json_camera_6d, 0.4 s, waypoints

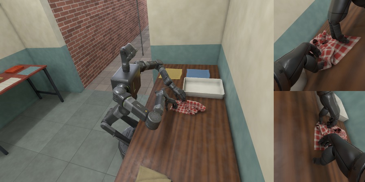R 310 160 1369, 11 87 48, 87 -33 38, 59, tips 15 10 124, 21 84 126, 4 84 125, -12 85 122, -27 86 109. L 428 91 1440, 40 85 34, -51 -10 85, 28, tips 15 -27 123, 21 -70 125, 4 -70 125, -13 -65 121, -27 -67 110. Base. Camera 986, -13 -80 -58
{"right": {"position": [0.310, 0.160, 1.369], "rotation": [-0.486, -0.375, 0.789, 0.866, -0.325, 0.379], "gripper": 0.059, "thumb": [0.015, 0.010, 0.124], "index": [0.021, 0.084, 0.126], "middle": [0.004, 0.084, 0.125], "ring": [-0.012, 0.085, 0.122], "little": [-0.027, 0.086, 0.109]}, "left": {"position": [0.428, 0.091, 1.440], "rotation": [-0.760, 0.516, -0.395, -0.513, -0.103, 0.852], "gripper": 0.028, "thumb": [0.015, -0.027, 0.123], "index": [0.021, -0.070, 0.125], "middle": [0.004, -0.070, 0.125], "ring": [-0.013, -0.065, 0.121], "little": [-0.027, -0.067, 0.110]}, "base": [0.000, 0.000, 0.000]}

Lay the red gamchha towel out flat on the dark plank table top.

{"right": {"position": [0.311, 0.162, 1.369], "rotation": [-0.486, -0.375, 0.789, 0.866, -0.325, 0.379], "gripper": 0.059, "thumb": [0.015, 0.010, 0.124], "index": [0.021, 0.083, 0.126], "middle": [0.004, 0.083, 0.126], "ring": [-0.012, 0.085, 0.122], "little": [-0.027, 0.086, 0.109]}, "left": {"position": [0.429, 0.095, 1.444], "rotation": [-0.759, 0.516, -0.396, -0.515, -0.104, 0.851], "gripper": 0.034, "thumb": [0.015, -0.022, 0.124], "index": [0.021, -0.070, 0.125], "middle": [0.004, -0.071, 0.125], "ring": [-0.013, -0.066, 0.121], "little": [-0.027, -0.067, 0.110]}, "base": [0.000, 0.000, 0.000]}
